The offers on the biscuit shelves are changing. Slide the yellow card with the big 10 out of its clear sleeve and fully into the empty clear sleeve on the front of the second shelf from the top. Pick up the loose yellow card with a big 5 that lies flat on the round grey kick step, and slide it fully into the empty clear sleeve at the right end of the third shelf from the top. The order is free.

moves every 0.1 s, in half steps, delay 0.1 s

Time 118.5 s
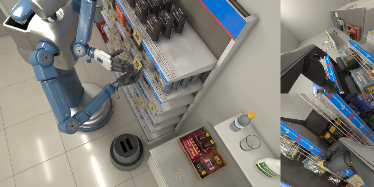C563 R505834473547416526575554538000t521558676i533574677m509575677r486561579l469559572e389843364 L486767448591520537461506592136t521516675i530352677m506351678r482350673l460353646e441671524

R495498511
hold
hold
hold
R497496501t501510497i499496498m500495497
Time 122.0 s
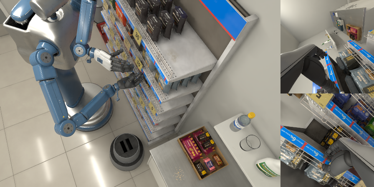C563 R511836465559424528568565533022t522545676i533588678m509588678r486557594l470556584e385839358 L486767448591520537461506592136t521516675i530352677m506351678r482350673l460353646e441671524

R503498508
R498496504m500502502
R497496501m500503502
Rm500503502
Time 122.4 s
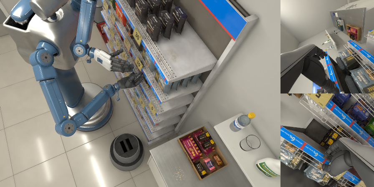C563 R511836465559424528568566533021t522545676i533587678m509586677r486557594l470556584e386838358 L486767447591520537461506592136t521516675i530352677m506351678r482350673l460353646e441671524

Rm500503501
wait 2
R496496507m500504501
R494494512
R491496518
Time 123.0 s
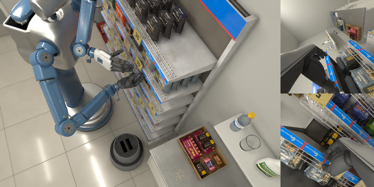C563 R511836465559424528568566533021t522545676i533588678m509587678r486557594l470556584e386838358 L486767448591520537461506592136t521516675i530352677m506351678r482350673l460353646e441671524

R491496522
R490496524
R491496522
R491496522
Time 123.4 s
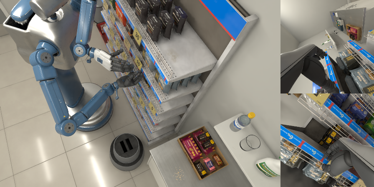C563 R509836468559425528568566533022t522545676i533588678m509588678r486557594l470556584e386840360 L486767448591520537461506592136t521516675i530352677m506351678r482350673l460353646e441671524

R491498522
R490498524
R491498522
R494498517
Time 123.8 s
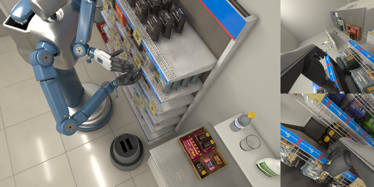C563 R507836472559425528568566533022t522545676i533588678m509588678r486557594l470556584e387841361 L486767448591520537461506592136t521516675i530352677m506351678r482350673l460353646e441671524

hold
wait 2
R499496506
R498496508
R497496510
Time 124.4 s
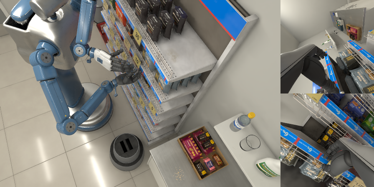C563 R507836473559425528568566533022t522545676i533588678m509588678r486557594l470556584e387842362 L486767448591520537461506592136t521516675i530352677m506351678r482350673l460353646e441671524

R496498512
R496498512
R496498512
R497496510m501503501
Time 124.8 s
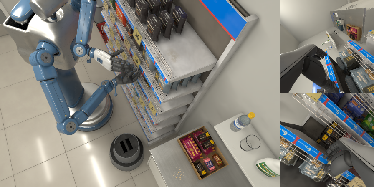C563 R506836475559425528568566533022t522545676i533588678m509588678r486557594l470556584e387843363 L486767448591520537461506592136t521516675i530352677m506351678r482350673l460353646e441671524

R497496510
R496496512
R496496512
R496496512
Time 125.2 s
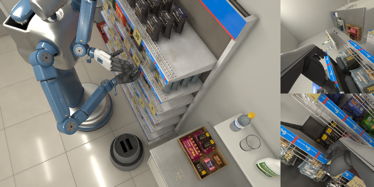C563 R506836476559425528568566533022t522545676i533588678m510588678r486557594l470556584e387843363 L486767448591520537461506592136t521516675i530352677m506351678r482350673l460353646e441671524

R495496513m499503501
R498498504500500500500
hold
hold
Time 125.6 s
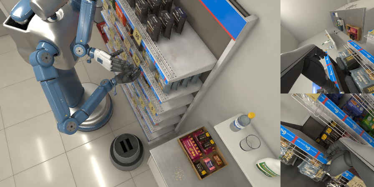C563 R505836476560425528568566532022t522545676i533588678m509588678r486557594l470556584e387844363 L486767447591520537461506592136t521516675i530352677m506351678r482350673l460353646e441671524

hold
hold
hold
R494496499500498500500
R489496490t500497501i500503500m499505501
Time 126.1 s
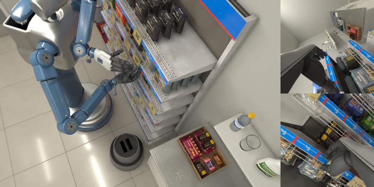C563 R505836476560425528568566532022t522545676i533588678m509589678r486557594l470556584e387844363 L486767448591520537461506592136t521516675i530352677m506351678r482350673l460353646e441671524

R480498477t500496501i500504500m499506500
R471500465t500498501i500502500m500502500
R458502450t500496500i500504500m501502499
R450504439t500499500i500501500m501498500e444462456
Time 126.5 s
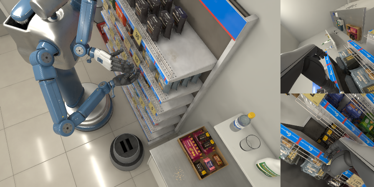C563 R501836469560425528568566533029t521542677i533591678m508594679r486557594l470556584e382841359 L486767448591520537461506592136t521516675i530352677m506351678r482350673l460353646e441671524

R450506434t500495500i500504500m500502500e445456454
R456506433499500497500t500499500i500501500m500499500
R462510429t500496500i500504500m500504500
R465512427t500500499i500501500m500500499
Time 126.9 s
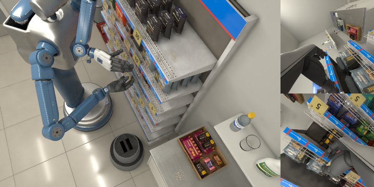C563 R491838454560425529567566533035t521538677i533594678m509594678r486557594l470556584e369832350 L486767447591520537461506592136t521516675i530352677m506351678r482350673l460353646e441671524

R467512427t500496500i500503500m500504500
R468512430t500494500i500506500m500506500
R473510442t500490500i500509500m500509500e471460478
R481508459t500489500i500511500m500510500
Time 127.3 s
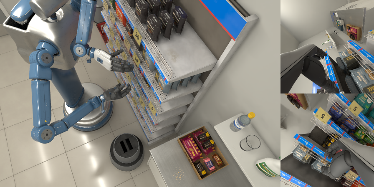C563 R484841439560425529567566533045t521533677i533600678m509600678r486557594l470556584e358823343 L486767448591520537461506592136t521516675i530352677m506351678r482350673l460353646e441671524

R489502481t500492500i500508500m500508500
Rt500495500
hold
hold
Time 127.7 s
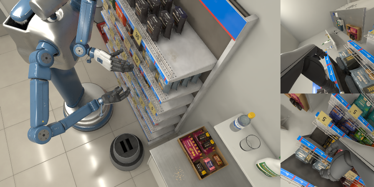C563 R482842435559425529568566533064t521524677i533609678m509609678r486557594l470556584e355819341 L486767448591520537461506592136t521516675i530352677m506351678r482350673l460353646e441671524

R499498502
hold
hold
hold
hold
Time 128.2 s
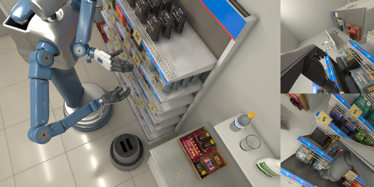C563 R482842434559425528568566533065t521523677i533609678m509609678r486557594l470556584e355819341 L486767448591520537461506592136t521516675i530352677m506351678r482350673l460353646e441671524

hold
hold
hold
hold
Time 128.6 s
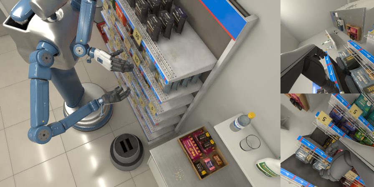C563 R482842434559425528568566533065t521523677i533609678m509609678r486557594l470556584e355819341 L486767448591520537461506592136t521516675i530352677m506351678r482350673l460353646e441671524

hold
hold
hold
hold
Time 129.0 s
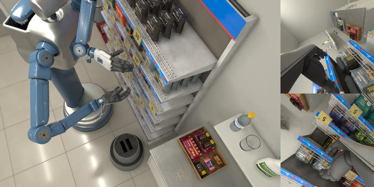C563 R482842434559425528568566533065t521523677i533609678m509609678r486557594l470556584e355819341 L486767448591520537461506592136t521516675i530352677m506351678r482350673l460353646e441671524

done
